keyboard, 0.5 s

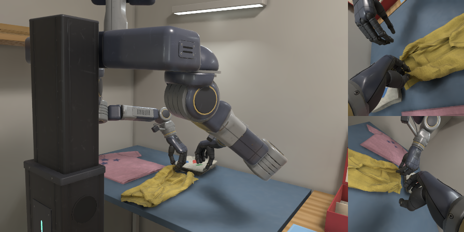R 139 388 1205, -13 98 16, -60 -21 77, 35, tips 15 22 124, 21 72 125, 4 72 125, -12 73 122, -27 75 109. L 18 435 1298, -15 99 7, -88 -17 44, 0, tips 17 -49 120, 26 -58 126, 5 -57 125, -13 -52 122, -27 -54 109. Base. Camera 484, 1 16 99, 100 -4 0

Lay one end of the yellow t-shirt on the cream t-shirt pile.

L> d6 f14 s2 i1 j2
